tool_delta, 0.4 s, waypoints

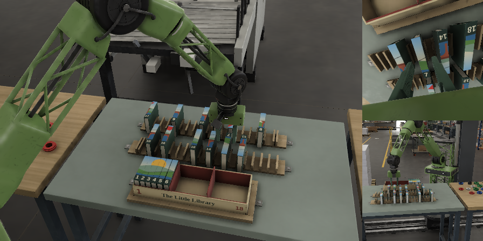R 109 835 966, 0 100 0, -97 0 26, 42. Base. Camera 933, -3 61 79, 100 6 0

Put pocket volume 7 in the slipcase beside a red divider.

R500500519500500500467 B500500500
